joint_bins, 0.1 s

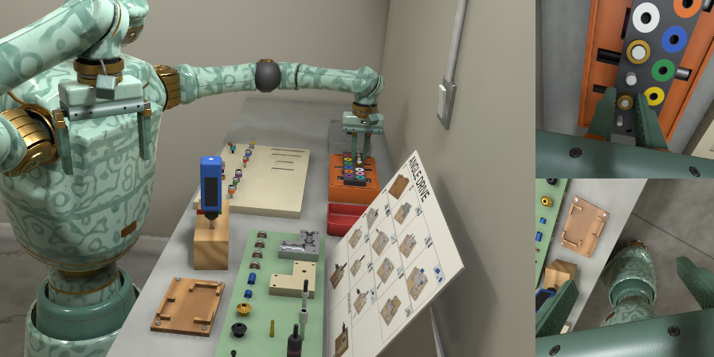R joints 154 64 -100 112 -117 151 -156, 378 -316 312, 1 0 -100, -53 -84 0, 110. L joints 106 57 -91 57 127 -112 -36, 585 515 73, 0 -1 -100, -96 -29 0, 21. Torso joints 226. Base. Camera 904 -939 631, -35 85 -40, 92 40 4

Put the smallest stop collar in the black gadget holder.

128 128 128 128 128 128 128 255 131 128 128 128 130 123 130 48 128 128 128 128
